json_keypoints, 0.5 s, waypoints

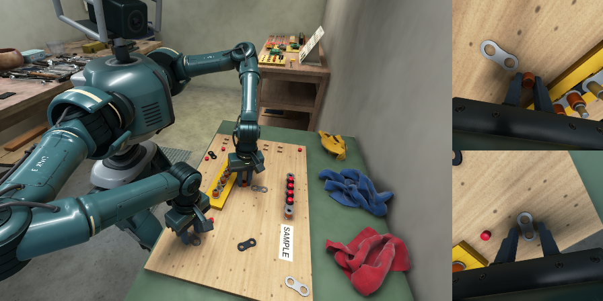R 315 -272 887, -1 0 -100, -43 -90 0, 35. L 416 -27 877, 0 0 -100, -92 -40 0, 20. Base. Camera 492 -609 1444, -19 78 -59, 97 24 1
{"right": {"points": [315.6, -272.6, 1007.1, 326.4, -247.6, 887.1, 302.9, -296.8, 887.1]}, "left": {"points": [416.3, -26.9, 997.0, 398.1, -34.9, 877.0, 434.5, -18.8, 877.0]}, "base": [0.0, 0.0, 0.000]}

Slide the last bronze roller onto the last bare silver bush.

{"right": {"points": [315.8, -272.6, 1007.4, 326.5, -247.6, 887.4, 303.1, -296.8, 887.4]}, "left": {"points": [402.5, -37.5, 1043.3, 392.8, -41.5, 923.3, 411.5, -33.3, 923.3]}, "base": [-0.2, 0.0, 0.000]}
